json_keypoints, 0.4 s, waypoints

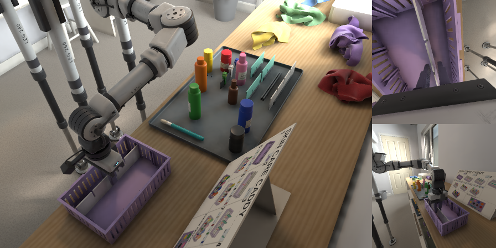R 564 -441 826, 0 0 -100, -100 2 0, 20. Base. Camera 1037 -719 1554, -40 56 -73, 84 54 -5
{"arm": {"points": [564.5, -440.8, 945.9, 584.2, -441.1, 825.9, 544.7, -440.1, 825.9]}, "base": [0.0, 0.0, 0.000]}

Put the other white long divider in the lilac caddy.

{"arm": {"points": [570.1, -426.8, 996.7, 589.8, -427.0, 876.7, 550.2, -426.1, 876.8]}}
